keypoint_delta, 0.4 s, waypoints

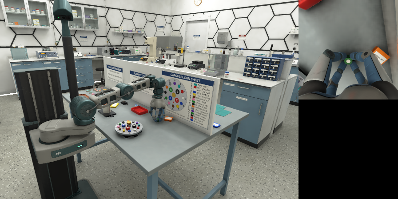R 67 536 1125, 0 100 -1, 88 0 -48, 21, tips 0 -20 157, 20 0 158, 0 20 157, -20 0 157. Base. Camera 1407, 1 33 94, 100 -2 0

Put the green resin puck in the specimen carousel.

R500498500514500493486500508t500507497i487500494m500488495r513500494 B500500500
